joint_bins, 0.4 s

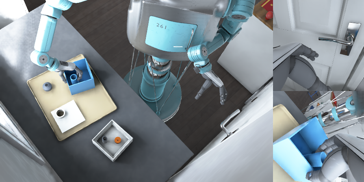R joints 0 63 -23 74 109 -76 -152, 279 -432 104, 30 20 -93, -55 83 0, 48, tips 15 15 124, 21 78 125, 4 77 125. L joints -20 12 -34 139 122 97 -55, 308 242 259, 69 0 -72, 1 -100 0, 96, tips 15 12 123, 21 -106 124, 4 -106 125. Torso joints 422. Base. Camera 866 -72 1460, -40 -2 -92, -19 98 7

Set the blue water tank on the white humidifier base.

108 164 138 165 155 138 143 88 128 128 128 128 128 128 128 128 128 128 128 128 128 128 128 128 255 128 128 128 128 128 128 128 128 128 128 128 128 128
